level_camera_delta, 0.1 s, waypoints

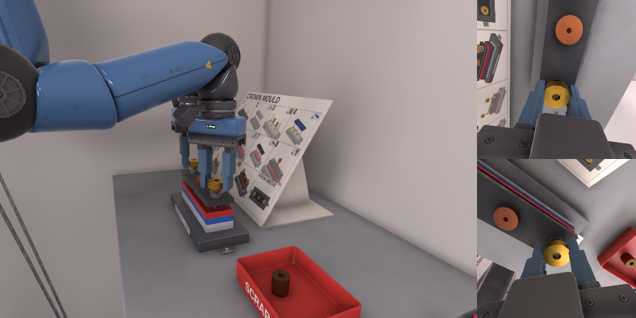R -36 185 529, 0 100 0, 93 0 -36, 35. L -98 185 672, 0 100 0, -92 0 -40, 33. Base. Camera 1159, 1 26 97, 100 -3 0

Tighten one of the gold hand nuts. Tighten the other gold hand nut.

R500501500500608500491 L500502500499609501493 B500500500
